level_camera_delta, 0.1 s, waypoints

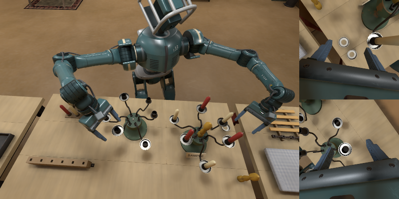R -152 533 216, 38 90 -20, -48 0 -88, 85. L 504 657 288, -32 91 -28, -67 -1 74, 85. Base. Camera 846, 1 83 56, 100 -1 0

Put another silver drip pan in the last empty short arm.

R499501500 L500560490498504500500 B500500500
